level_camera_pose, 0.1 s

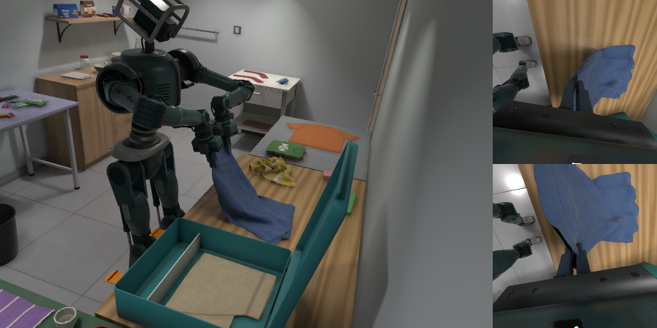R -73 649 1276, 29 95 11, 91 -24 -35, 7. L -25 650 1423, 21 97 -9, 80 -23 -56, 6. Base. Camera 1646, 4 45 89, 100 -9 0
R482662569529595511591476465007 L494662606521597491580477444006 B500500500

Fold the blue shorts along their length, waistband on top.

R479663570528595512591478465008 L491663607519598492580480444004
